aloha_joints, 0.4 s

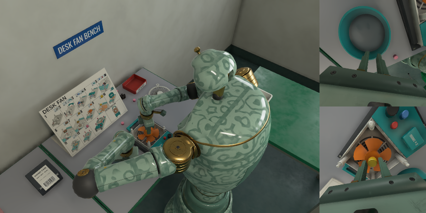R joints 54 2 -68 92 95 -134 -112, 398 38 73, 0 0 -100, -83 55 0, 33. L joints 100 63 -124 134 90 -79 52, 325 264 88, 0 0 -100, -71 -71 0, 22. Torso joints 329. Base. Camera -190 639 1231, 42 -50 -76, -77 -64 0
[1.739, 1.100, -2.156, 2.331, 1.575, -1.383, 0.915, 0.20, 0.949, 0.044, -1.191, 1.606, 1.664, -2.338, -1.960, 0.30, 0.329, 0.000, 0.000, 0.000]

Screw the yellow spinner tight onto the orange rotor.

[1.740, 1.101, -2.156, 2.332, 1.576, -1.384, 0.915, 0.20, 0.912, 0.028, -1.148, 1.608, 1.656, -2.395, -2.782, 0.14, 0.329, 0.000, 0.000, 0.000]
